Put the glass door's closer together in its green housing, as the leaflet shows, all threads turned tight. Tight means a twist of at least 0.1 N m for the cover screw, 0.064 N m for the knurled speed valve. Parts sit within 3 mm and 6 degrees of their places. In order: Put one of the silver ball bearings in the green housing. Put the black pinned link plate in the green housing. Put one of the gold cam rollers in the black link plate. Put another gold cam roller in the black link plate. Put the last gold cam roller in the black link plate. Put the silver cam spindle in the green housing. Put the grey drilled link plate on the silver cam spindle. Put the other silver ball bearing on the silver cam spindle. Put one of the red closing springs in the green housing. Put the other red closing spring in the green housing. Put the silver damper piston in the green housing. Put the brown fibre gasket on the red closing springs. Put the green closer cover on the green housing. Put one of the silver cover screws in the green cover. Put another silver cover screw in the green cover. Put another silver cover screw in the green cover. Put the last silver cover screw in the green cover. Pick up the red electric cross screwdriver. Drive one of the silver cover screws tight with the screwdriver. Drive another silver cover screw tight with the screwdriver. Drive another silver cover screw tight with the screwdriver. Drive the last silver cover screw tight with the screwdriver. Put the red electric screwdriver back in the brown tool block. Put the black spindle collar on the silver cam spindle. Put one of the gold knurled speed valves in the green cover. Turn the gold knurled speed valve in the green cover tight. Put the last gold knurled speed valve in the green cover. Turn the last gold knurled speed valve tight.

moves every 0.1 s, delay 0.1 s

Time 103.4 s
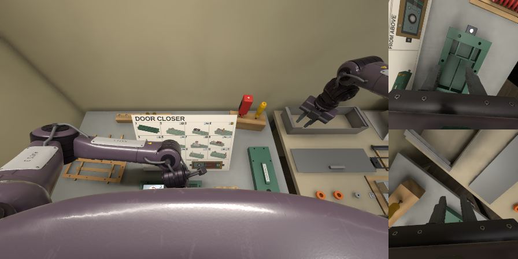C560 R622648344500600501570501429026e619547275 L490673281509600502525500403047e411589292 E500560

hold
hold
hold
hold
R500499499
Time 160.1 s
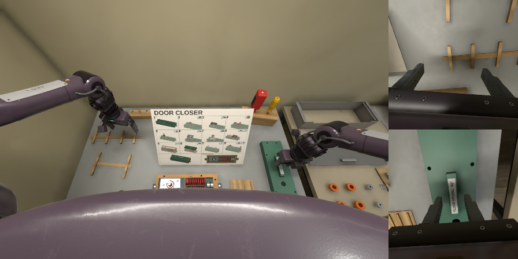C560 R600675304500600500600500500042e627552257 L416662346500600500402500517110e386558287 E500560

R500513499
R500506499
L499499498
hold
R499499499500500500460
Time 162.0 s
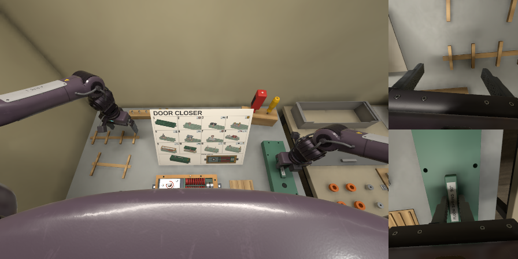C560 R596673300500600501600500494020e627552254 L415661345500600500402500517110e385558286 E500560

R455479474500517501500
R454482477500517500500
R454482483500517500500
R454482487500518501500e492503530
R454482490499518501500
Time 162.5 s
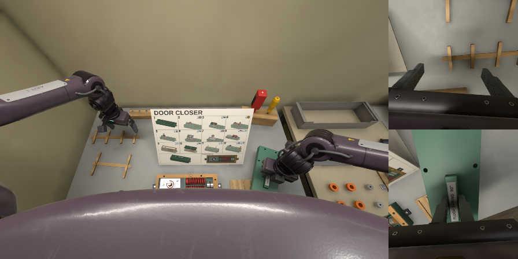C560 R573663288500600501592500460020e627553255 L415661346500600500402500517110e386558287 E500560

R454481493499517500500
R453482497500517500500
R453483500500518501500
R454485503500518501500
R454487505500517500500e458507546
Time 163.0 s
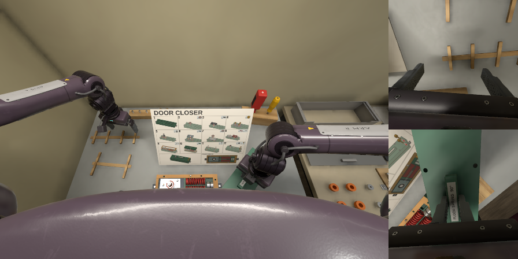C560 R548655286500600500571500430020e616557280 L415661345500600500402500517110e386558286 E500560

R454488508500518500500e452496546
R454488510500518501500e449484542
R455488512501518501500e449479535
R455487513501518500500e450482528
R454487514500518501500e451485521 Le503499503
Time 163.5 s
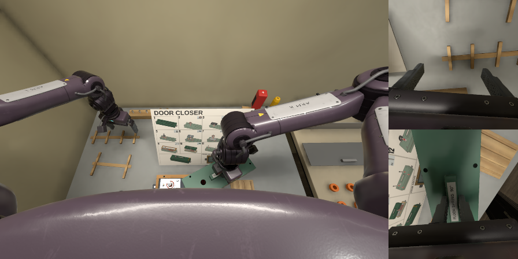C560 R524651291501600500542500409020e590554303 L416662345500600500402500517110e386558286 E500560

R455488515500518501500e455486515
R457488517501517501500e460492510
R462492515501515501500e466498506
R468499511500513501500e469501503
R480509507500508501500e477498502
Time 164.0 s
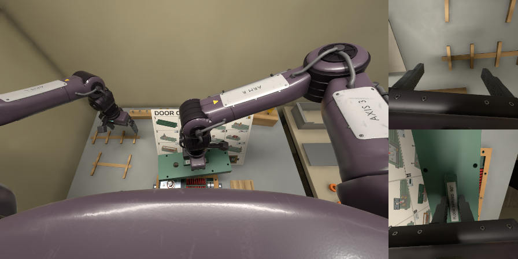C560 R500647300501600500509500400020e566550311 L416662345500600500402500517110e387557286 E500560

R491515503501504501500e486501501
R500509500e495504500
Re498501500
hold
R501496498
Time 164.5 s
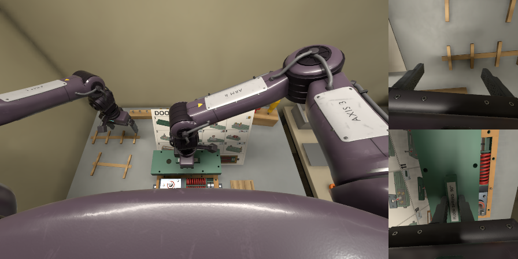C560 R494653302501600501500501400020e559552312 L416662345500600500402500517110e387557286 E500560

hold
hold
R501493484
R502491469499500500500
R501490459e492499500
